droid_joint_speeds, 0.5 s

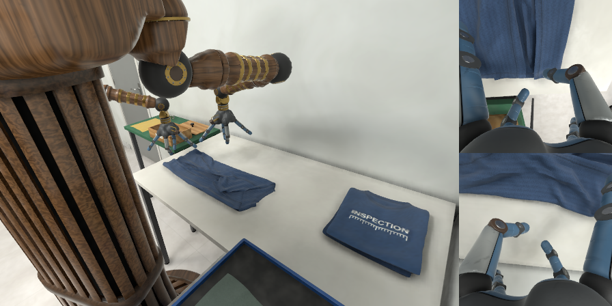R joints 34 84 -108 92 83 -72 31, 709 -142 149, 0 0 -100, 88 48 0, 43, tips 0 -31 179, 146 0 158, 0 31 179, -145 0 159. L joints 44 79 -113 103 74 -69 78, 633 186 90, 0 -2 -100, -97 -26 1, 49, tips 0 35 179, 144 0 160, 0 -34 179, -146 0 157. Torso joints 445. Base. Camera -422 -579 694, 83 31 -47, 31 -95 -8

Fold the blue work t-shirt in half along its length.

[0.00, 0.00, 0.00, 0.00, 0.00, 0.00, 0.00, 0.78, 0.000, 0.000, 0.000, 0.000, 0.000, 0.000, 0.000, 0.000, 0.000, 0.000, 0.000, 0.000, 0.16, 0.01, -0.02, 0.19, -0.02, -0.06, 0.46, 0.75, 0.000, 0.000, 0.000, 0.000, 0.000, 0.000, 0.000, 0.000, 0.000, 0.000, 0.000, 0.000, 0.001, 0.000, 0.000, 0.000]
